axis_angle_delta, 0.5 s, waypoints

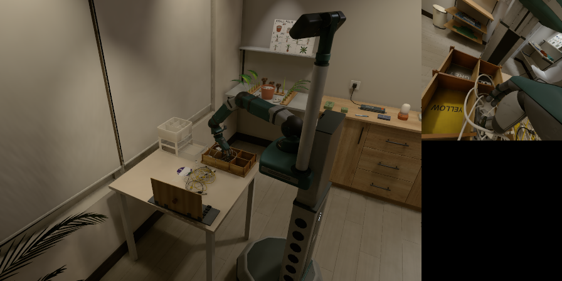R 537 -151 75, 4 -14 -99, -91 41 -9, 32, tips 15 23 124, 24 70 126, 6 71 125. Base. Camera -329 1239 1151, 50 -70 -51, -82 -58 0

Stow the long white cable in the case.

position: 0.0 0.0 2.1; rotation: 0.71 0.40 -0.58 0.2; gripper: 3.2; thumb: 0.0 0.0 0.0; index: 0.0 0.0 0.0; middle: 0.0 0.1 0.1
base: 0.0 0.0 0.0
